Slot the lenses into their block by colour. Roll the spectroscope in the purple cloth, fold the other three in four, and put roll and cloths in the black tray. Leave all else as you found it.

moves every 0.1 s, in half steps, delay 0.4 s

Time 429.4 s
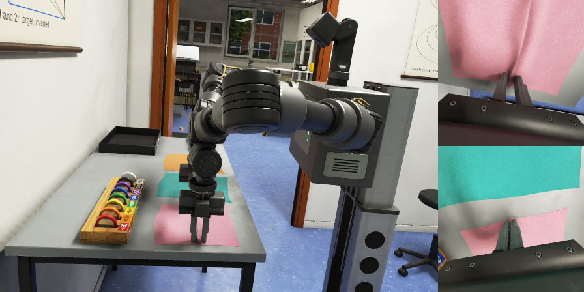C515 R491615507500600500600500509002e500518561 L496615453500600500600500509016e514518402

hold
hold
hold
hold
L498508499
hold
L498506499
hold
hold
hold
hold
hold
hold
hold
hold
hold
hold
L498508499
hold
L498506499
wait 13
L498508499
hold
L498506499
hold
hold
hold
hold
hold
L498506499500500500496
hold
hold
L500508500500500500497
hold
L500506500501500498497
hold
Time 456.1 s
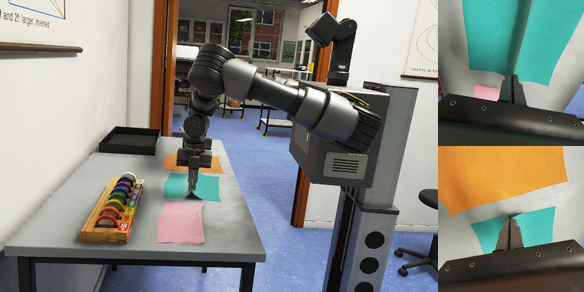C515 R486607580500600500600500502002e506510630 L486607523500600500600500502002e496508471

R471474501499500506500 L474474500499500506500
R472474499501500507500 L472474499499500506500
R472474499501500507500e504478491 L470474498499500506500e509478504
R472474499499500506500 L472474499501500509500
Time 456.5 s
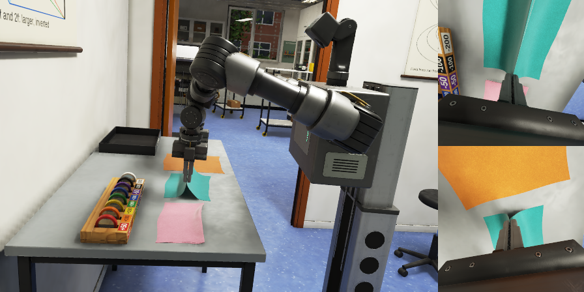C515 R481601580497600500600503502002e507506630 L481601523497600499600503502002e498503470

R470476498499500508500 L470476498501498509500
R470476500500500511500 L468476499500500511500
R467478501501500513500 L468478499499500513500
R465478500500500515500 L465478500498500514500
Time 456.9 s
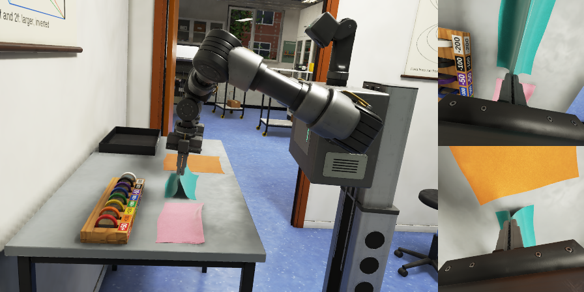C515 R474595580492600500600508502002e508502629 L475595523492600499600508502002e499499471

R463478500500500515500 L463478500500500515500
R465480500500500515500 L466480499500500515500
R472484499500500515500 L472484499500500515500
R478488500500500515500 L478488500498500514500
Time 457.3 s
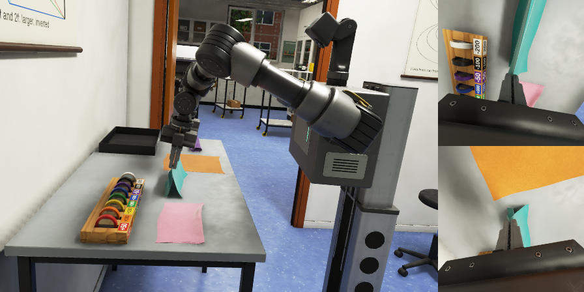C515 R468590580484599500599516502002e509500629 L468590523484599499599516502002e501496471

R488494502 L489494500
R497498501 L497498501500500504500
hold
hold
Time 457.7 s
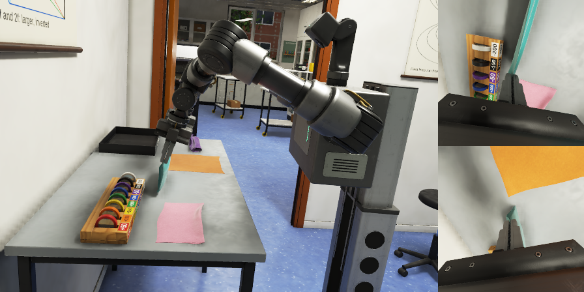C515 R461586580473596500596527502002e510498629 L462586523473596499596527502002e502494472

hold
hold
R508508501500500504500 L508508501500500504500
R515516500498500510500 L515516500501500509500
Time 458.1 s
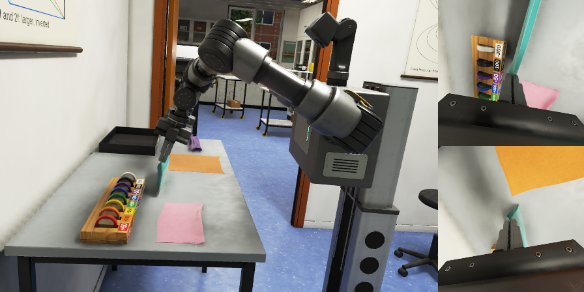C515 R460586580471596500596529502002e510498629 L461586523470595499595530502002e502494472

R522522500500500511500e503506512 L522520499500500511500e500500504
R526522500500500511500e502504510 L526522500498500510500
R528522501501500509500 L526524500499500508500
R528524501499500506500 L526524500499500506500
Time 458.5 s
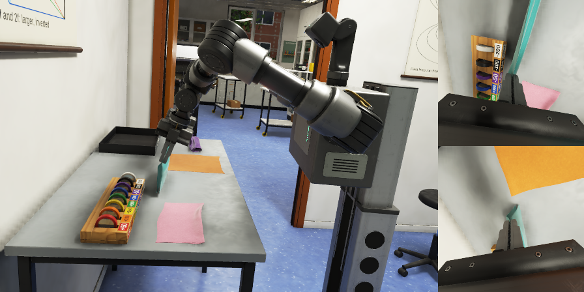C515 R461587580468595500595532502002e510498629 L462587523468595499595532502002e502494472

R526524500499500506500 L526524500499500506500
R526524500499500506500 L526524500499500506500
R528524501499500506500 L528524501499500506500
R528524501499500506500 L528524501501500507500
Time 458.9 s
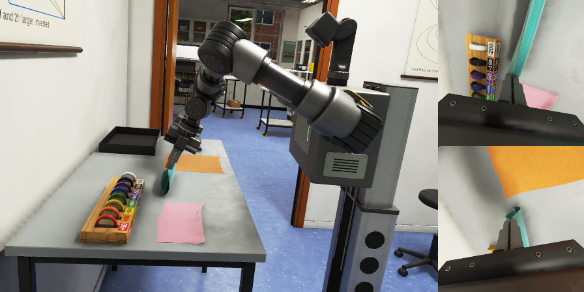C515 R466592580462592499592538502002e510500632 L467592523462592499592538502002e502494473

R526522500499500506500 L526524500499500506500
R526524500499500506500 L526524500499500506500
R526524500500500504500 L528524501
R528524501501500503500 L528524501
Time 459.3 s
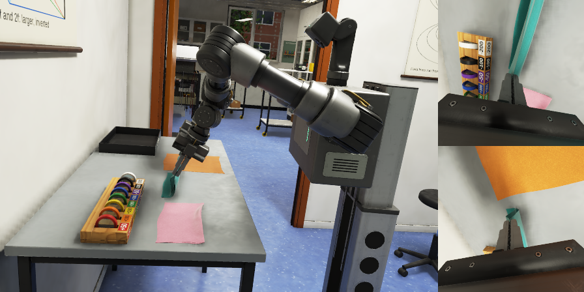C515 R472597580457590499590543502002e510503633 L473597523457590499590543502002e501497476

R528526501 L529524499499500502500e501510522
R528526501 L529526499e501512524
R528524501 L528526501e500514522
R528526501 L528526501
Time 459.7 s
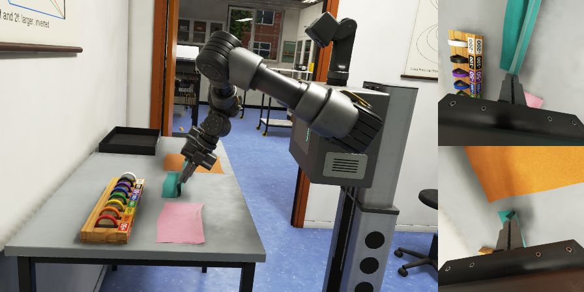C515 R478602580454589499589546501002e508507632 L479602524454589499589546502002e500500480

R528526501 L526524500
R526524500 L527524498
R523520501e490508478 L524522499
R519516502e492506483 L520516500
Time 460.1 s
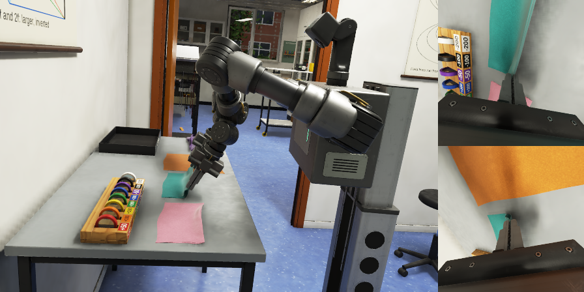C515 R484608580453588499588547502002e506510630 L485608524453588499588547502002e500503484

R511508500 L511508500
L504504500
hold
R500500500
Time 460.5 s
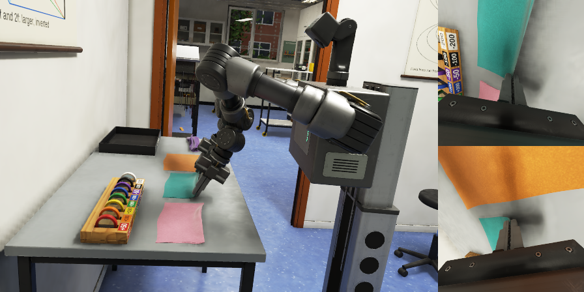C515 R489612581453588499588547502002e504514627 L490613524453588499588547502002e500507489

R500500500500500500513 L500498500500500500512
R503494499 L503494499501500498500
R507490499501502498515 L504488500501500498516
R507486499502502494500 L508486501502500496500
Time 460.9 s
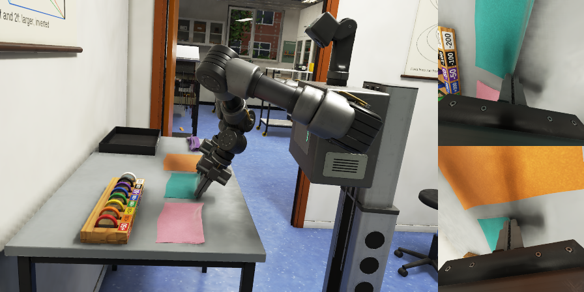C515 R490613581454589499589547502002e503514626 L491613524453588499588547502002e500508490

R507486499501500492503 L509486499501500492503
R507486499499500491500 L509486499500500489500
R509488499499500491500 L506486501500500489500
R506486501500500489500 L506486501499500491500
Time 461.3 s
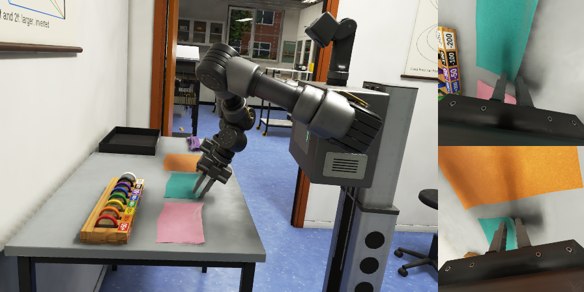C515 R491612581455589500589545501018e503513626 L491612524454589499589546502018e500507489

R504486500500500489503 L504486500500500489504
R502486501500500489500 L504486502500500489500
R502486501500500489500 L502486501500500489500
R503486499500500489500 L503486499500500489500
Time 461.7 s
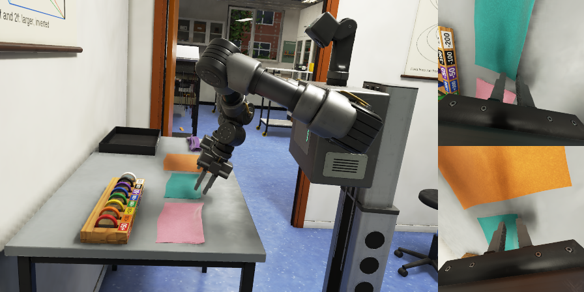C515 R492609580461592500592539501021e505510627 L493609524461592499592539502021e500504485

R503486499500500489503 L503486499500500489500
R503484499500500489500 L503486499500500489500
R503486499499500491500 L502486501502500490503
R502492501 L502492501501500494500
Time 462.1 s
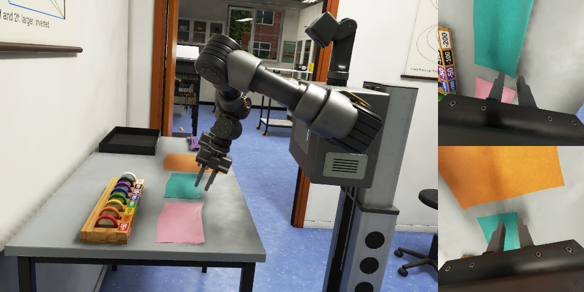C515 R493606581468595500595532501024e507506630 L494606524468595499595532502025e500502481

R502498501501500498500
hold
L500500500
hold
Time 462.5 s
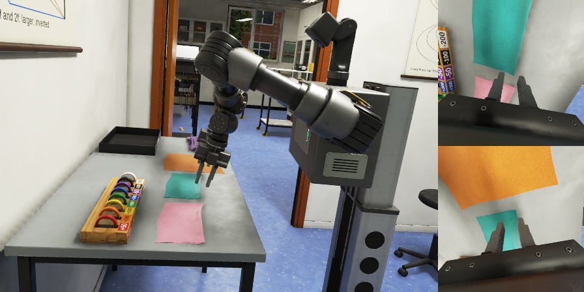C515 R493603580475597500597525501027e509504632 L494603524476597500597524502028e500500476

hold
R499498497499494497500 L499498493499506497500
R498496495501488494503 L500498485500512496503
R495496491504482491500 L498496475499518493500e500492465
R494494489505476489504 L496494468498522488504e500490459
R495492487503472488500 L497492466497528486500e501490452
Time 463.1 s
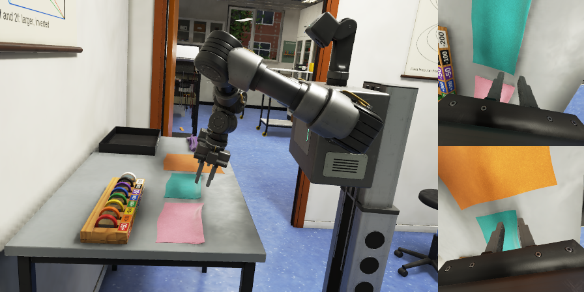C515 R493603580475597500597525501027e509503632 L494603524476597500597524502028e500500476

R495492487503470488500 L496492464497530486500e500496450
R493492486504468486500 L497492462495530487500
R493492486504468486504 L497492460495530487504
R493494486504470486500 L497494462497530486500
